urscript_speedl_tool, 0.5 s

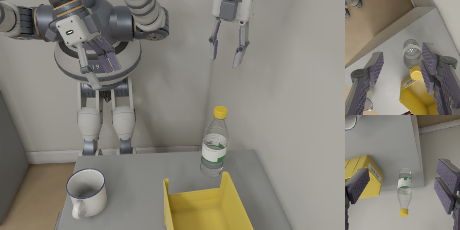R -156 315 577, 37 92 -11, 18 5 98, 88. L 140 276 620, 0 100 0, 88 1 -48, 52. Camera 590, 2 60 80, 100 -3 0

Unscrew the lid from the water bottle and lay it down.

speedl(in_tool([-0.037, 0.002, 0.087, 0.14, -0.30, -1.09]), a=5) # right
rq_move(68) # right
speedl(in_tool([-0.040, 0.016, 0.022, -0.01, 0.01, 0.49]), a=5) # left
rq_move(146) # left
